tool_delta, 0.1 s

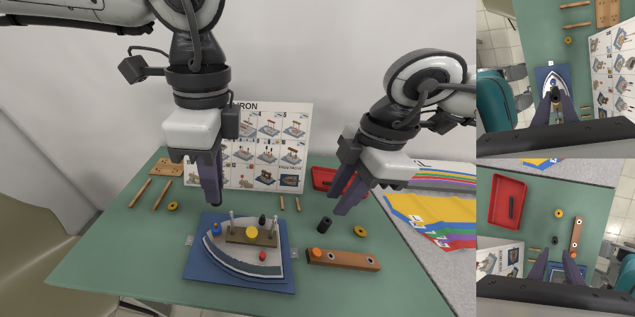R 227 306 220, -1 100 0, -11 0 -99, 35. L -44 232 193, -1 100 0, 11 0 99, 23. Base. Camera 444, 0 63 78, 100 0 0

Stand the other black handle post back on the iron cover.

R509496544500501500500 L486491506500499500477
